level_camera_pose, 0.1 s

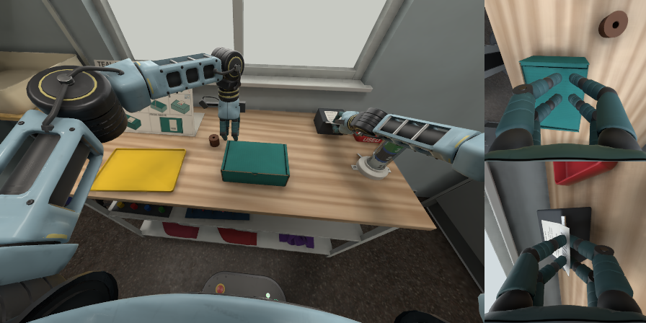R 419 434 571, 15 60 79, -10 80 -59, 0, tips 18 -4 130, 19 7 130, -19 6 131, -19 -5 130. L -40 380 432, 0 100 -9, 9 9 99, 9, tips 18 13 131, 19 -12 131, -19 -12 131, -19 13 131. Base. Head 6 50. Camera 520, 0 77 63, 100 0 0
R605609393515560579490580441000t500500500i500500500m500500500r500500500 L490595358500600491509509599009t500500500i500500500m500500500r500500500 B500500500 E500500

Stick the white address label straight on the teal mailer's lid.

R605607392515560578489580441000t500522487i500470479m500468477r500529479 L490595358500600491509509599010t501500501
